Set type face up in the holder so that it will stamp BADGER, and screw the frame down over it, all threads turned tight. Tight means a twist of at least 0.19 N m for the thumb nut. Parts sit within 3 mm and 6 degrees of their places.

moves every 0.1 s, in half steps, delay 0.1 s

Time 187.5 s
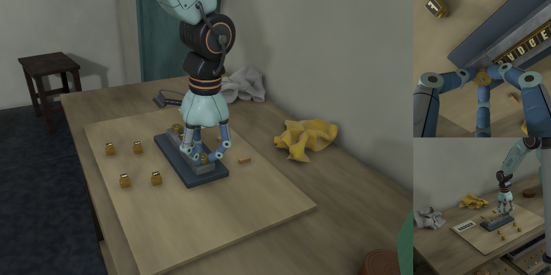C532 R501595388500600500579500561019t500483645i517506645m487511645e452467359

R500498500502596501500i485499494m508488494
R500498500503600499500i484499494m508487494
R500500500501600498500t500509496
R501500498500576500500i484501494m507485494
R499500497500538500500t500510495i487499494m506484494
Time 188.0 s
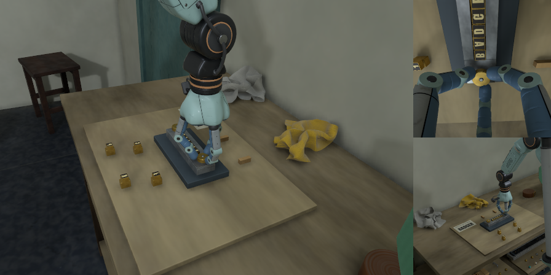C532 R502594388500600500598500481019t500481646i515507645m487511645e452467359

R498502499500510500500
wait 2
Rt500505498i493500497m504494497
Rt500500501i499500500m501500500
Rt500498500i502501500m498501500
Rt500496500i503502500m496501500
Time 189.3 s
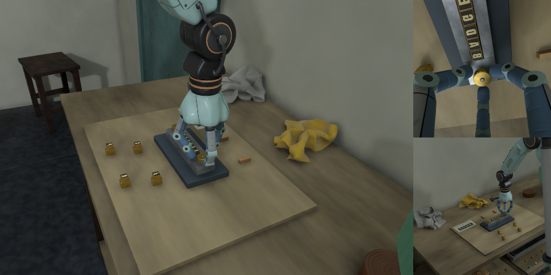C532 R501595388500600500597500477029t500477646i520510646m481512646e452467359

R501500503500480500500t500499501m497500501
R501500503500446500500t500499501i501502501
R500500500500422500500
R500500500498414499500
R500500500498432499500
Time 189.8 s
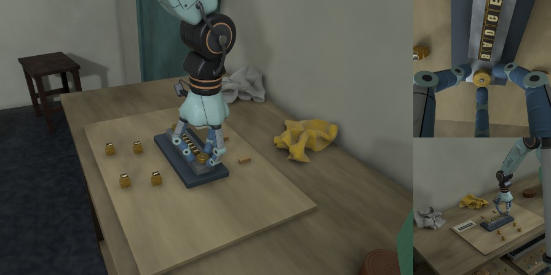C532 R501595388500600500596500528034t500475647i522513647m479512647e452467359

R500500500499466502500
hold
R500500500500500500500
hold
hold
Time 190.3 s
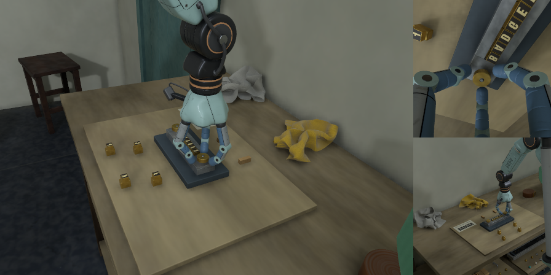C532 R501595388500600500591500542034t500475647i522513647m479512647e452467359

hold
hold
R500502500
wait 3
Rt500506500i495497500m504497500
hold
Rt500506500i495497500m505497500
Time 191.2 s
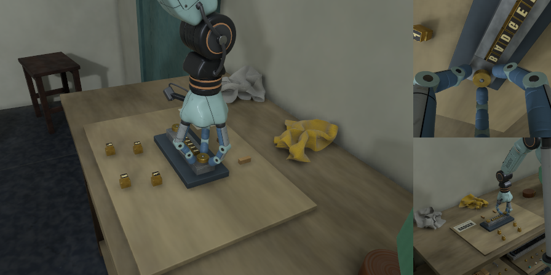C532 R501595388500600500591500542027t500479647i519511647m481511647e452467359

Rt500505500i495497500m505497500
Rt500504498i495497497m505497497
Rt500510495i488493493m512493493
R502502501500508500500t500512494i485492491m515491491
R500500500500524500500t500508496i490494495m510494495
R500500500500534500500t500510496i488494494m512493494
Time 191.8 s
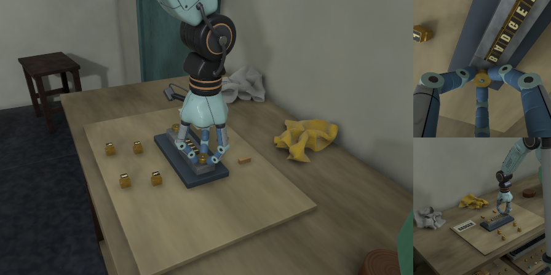C532 R501595388500600500593500537020t500482646i515508646m485509646e452467359

R500500500500536500500t500512494i485493492m514490492
R500500500500538500500t500514493i482493490m515487490
R500500500501538498500i481494490m515486490
R500500500501528498500i480495490m515485490
R500500500500514500500t500514493i479495489m516485489
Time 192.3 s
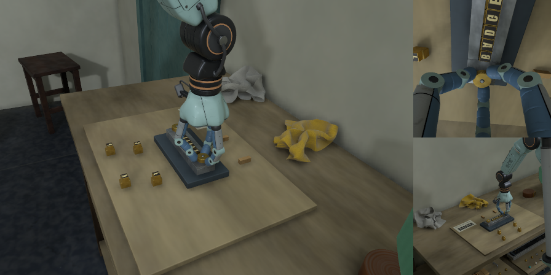C532 R501595388500600500600500504019t500483646i516506645m486511646e452467359

Rm515484489
hold
Ri479496489
R500500500500508500500
R500500500502522501500
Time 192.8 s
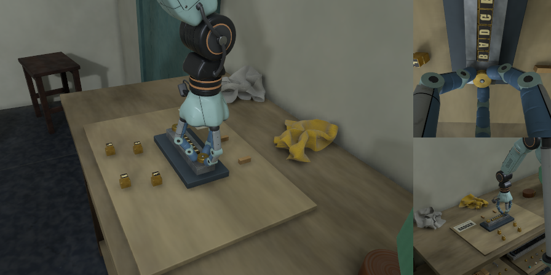C532 R501595388500600499600500499019t500483646i516507645m486510646e452467359

R500500500502532501500m515483489
R500500500500536500500
R502500501500536500500i478497489
R502500501501536498500t500515492m514482488
R500500500501536498500
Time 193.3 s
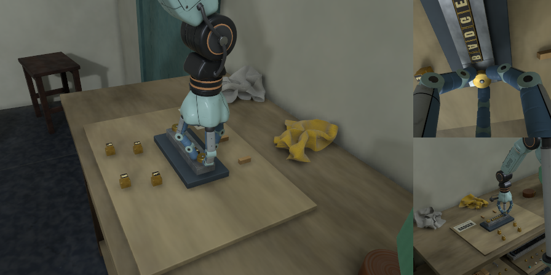C532 R501595389500600500595500468018t500483646i515505645m486512646e453467359

R498500499500536500500i479500490m514479488
R499500497500528500500
Ri478501490m513476487
R498500499500504500500
Ri478502490m513475487
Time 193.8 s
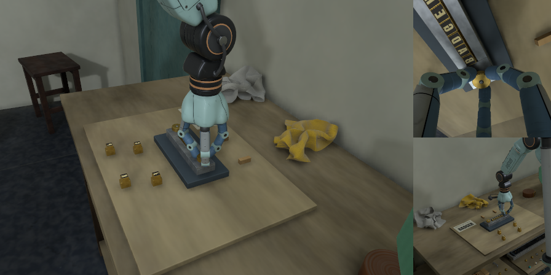C532 R502595389500600500587500451018t500483646i515505645m486513646e453467359

hold
R497498498t500508496i490498496m508487494
R497496498t500501500i503495500m500501500
R498492499t500498500i505496500m498502500
R497488501t500497500i505499500m496503500
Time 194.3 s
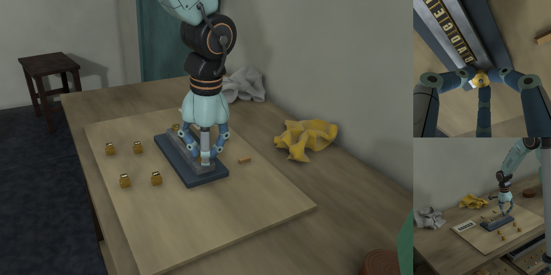C532 R502595388500600500587500451022t500481646i515509646m485513646e452467359

R497490501500482500500t500497499i504499499m496502500
R500496500499448502500i504500500m497501500
R500500500499424502500t500497501i504502501m497499501
R500500500500418500500i503503502m497498501
R500504500498416499500t500498501
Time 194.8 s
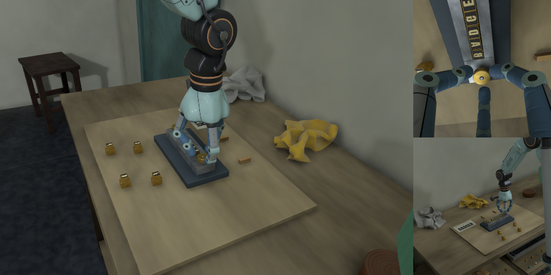C532 R501593388500600500600500498031t500476646i520510646m480514646e452466359

R500510500498418499500t500499500i501503501m498499500
R500510500500434500500t500499500i501502500m499499500
R500506500500470500500
hold
R500500500
